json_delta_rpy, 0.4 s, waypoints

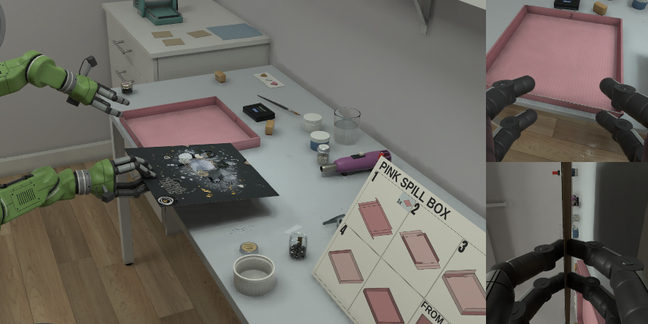R 438 -67 856, 100 -1 -9, -9 0 -100, 0, tips 18 -5 145, 18 5 145, -18 4 145, -18 -6 145. L 441 253 919, 80 17 -57, 21 -98 0, 60, tips 18 38 147, 18 -38 147, -18 -38 147, -18 38 147. Base. Camera 61 -1433 1651, 37 80 -48, 91 -41 1

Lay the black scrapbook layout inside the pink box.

{"right": {"position": {"x": 7.1, "y": 0.1, "z": 83.2}, "rotation": {"roll": -0.3, "pitch": -5.4, "yaw": 0.5}, "thumb": {"thumb_x": 0.0, "thumb_y": 27.9, "thumb_z": -18.2}, "index": {"index_x": 0.0, "index_y": -37.1, "index_z": -28.9}, "middle": {"middle_x": 0.0, "middle_y": -38.0, "middle_z": -29.0}, "ring": {"ring_x": 0.0, "ring_y": 36.4, "ring_z": -27.1}}, "left": {"position": {"x": 0.0, "y": 0.3, "z": -0.1}, "rotation": {"roll": 0.0, "pitch": 0.1, "yaw": 0.1}, "thumb": {"thumb_x": 0.0, "thumb_y": -0.2, "thumb_z": 0.0}, "index": {"index_x": 0.0, "index_y": -0.3, "index_z": 0.0}, "middle": {"middle_x": 0.0, "middle_y": -0.3, "middle_z": 0.0}, "ring": {"ring_x": 0.0, "ring_y": 0.3, "ring_z": 0.0}}}
